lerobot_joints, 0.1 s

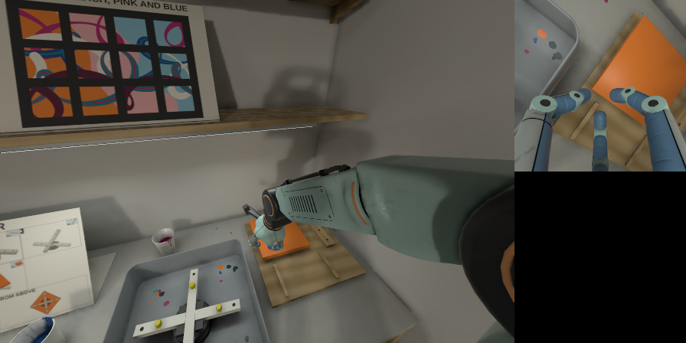R joints -4 -3 119 -3 32 89, 443 30 135, 36 2 -93, 12 -99 3, 29, tips 0 -22 147, 20 11 147, -20 11 147. Torso joints 154. Base. Camera 69 181 613, 84 -28 -47, -32 -95 0
{"j1.pos": -4.3, "j2.pos": -3.2, "j3.pos": 118.7, "j4.pos": -2.5, "j5.pos": 31.9, "j6.pos": 88.6, "grip.pos": 21, "thumb_x.pos": 0.0, "thumb_y.pos": -22.3, "thumb_z.pos": 146.8, "index_x.pos": 19.6, "index_y.pos": 11.5, "index_z.pos": 146.7, "middle_x.pos": -19.9, "middle_y.pos": 11.5, "middle_z.pos": 146.7, "t1.pos": 153.9, "forward.pos": 0.0, "left.pos": 0.0, "turn_left.pos": 0.0}

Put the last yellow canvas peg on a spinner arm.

{"j1.pos": 1.8, "j2.pos": -0.2, "j3.pos": 115.1, "j4.pos": 0.1, "j5.pos": 31.0, "j6.pos": 78.9, "grip.pos": 21, "thumb_x.pos": 0.0, "thumb_y.pos": -22.3, "thumb_z.pos": 146.8, "index_x.pos": 19.7, "index_y.pos": 11.5, "index_z.pos": 146.7, "middle_x.pos": -20.7, "middle_y.pos": 11.9, "middle_z.pos": 146.7, "t1.pos": 153.9, "forward.pos": 0.0, "left.pos": 0.0, "turn_left.pos": 0.0}
